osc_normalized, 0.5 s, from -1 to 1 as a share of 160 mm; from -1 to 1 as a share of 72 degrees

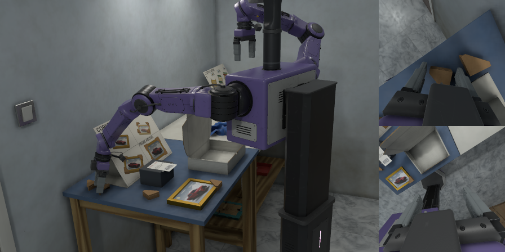R 354 -234 517, 0 0 -100, 0 -100 0, 94. L 630 431 31, 10 24 -97, 92 -40 0, 66. Base. Camera -721 1135 757, 70 -65 -31, -69 -72 -5

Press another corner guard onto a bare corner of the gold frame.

[0.000, 0.000, 0.000, 0.000, 0.000, 0.000, -1.00, 0.003, 0.002, 0.002, -0.001, 0.001, 0.006, -0.23, 0.000, 0.000, 0.000]
